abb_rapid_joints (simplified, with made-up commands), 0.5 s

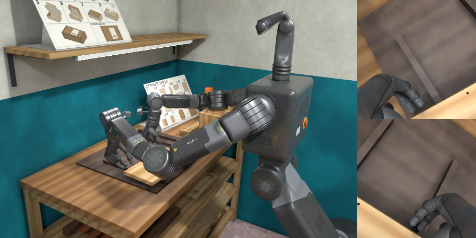R joints 73 -3 -69 50 62 -90 51, 519 59 71, -58 7 -81, 82 -1 -58, 38, tips 15 20 124, 23 73 125, 6 73 125, -10 40 66, -22 39 60. L joints 52 28 -29 70 52 -103 24, 520 254 71, -57 -21 -79, -81 1 58, 38, tips 15 -20 124, 24 -73 125, 6 -73 125, -10 -40 66, -22 -39 60. Torso joints 304. Base. Camera -278 1110 689, 51 -79 -34, -83 -55 3
T_ROB_R: MoveAbsJ [72.6,-3.3,-69.3,49.8,62.0,-89.7,51.5], v10, fine, tool0;
T_ROB_R: g_MoveTo 37.9;
T_ROB_R: Set_thumb [14.9,20.3,124.2];
T_ROB_R: Set_index [23.5,73.1,125.3];
T_ROB_R: Set_middle [6.1,73.4,125.4];
T_ROB_R: Set_ring [-9.8,39.9,65.6];
T_ROB_R: Set_little [-21.6,38.6,59.5];
T_ROB_L: MoveAbsJ [52.1,28.4,-29.5,70.1,51.5,-102.6,23.7], v10, fine, tool0;
T_ROB_L: g_MoveTo 37.6;
T_ROB_L: Set_thumb [14.7,-20.3,124.4];
T_ROB_L: Set_index [23.9,-73.1,125.5];
T_ROB_L: Set_middle [6.1,-72.8,125.0];
T_ROB_L: Set_ring [-10.1,-40.0,66.0];
T_ROB_L: Set_little [-21.6,-39.1,59.7];
Set_torso [304.1];
Set_base [0.0,0.0,0.0];

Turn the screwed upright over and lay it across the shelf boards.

T_ROB_R: MoveAbsJ [72.6,-1.9,-78.2,49.8,71.7,-85.6,52.9], v100, fine, tool0;
T_ROB_R: g_MoveTo 37.8;
T_ROB_R: Set_thumb [15.0,20.6,123.5];
T_ROB_R: Set_middle [6.1,73.0,124.8];
T_ROB_R: Set_ring [-9.9,40.6,65.3];
T_ROB_R: Set_little [-21.4,38.7,59.6];
T_ROB_L: MoveAbsJ [48.6,28.5,-30.1,69.8,52.0,-102.9,24.1], v100, fine, tool0;
T_ROB_L: g_MoveTo 37.4;
T_ROB_L: Set_thumb [15.0,-20.2,124.1];
T_ROB_L: Set_index [23.4,-72.4,125.0];
T_ROB_L: Set_middle [6.1,-72.5,124.8];
T_ROB_L: Set_ring [-10.2,-40.4,65.9];
T_ROB_L: Set_little [-21.2,-39.1,60.1];
Set_base [0.1,0.0,0.0];
